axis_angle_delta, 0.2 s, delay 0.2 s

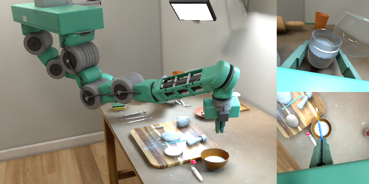R 258 -738 163, 21 24 -95, 80 -60 2, 3. L 652 -35 37, 81 53 -25, 55 -84 0, 77. Base. Camera -566 -1474 719, 53 78 -34, 82 -58 -6

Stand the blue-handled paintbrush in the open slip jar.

right position: 10.0 7.3 1.7; rotation: -0.61 0.01 0.80 7.6; gripper: 0.0
left position: 0.0 0.0 0.0; rotation: -0.96 -0.25 -0.12 0.3; gripper: 6.7
base: 0.0 0.0 0.0
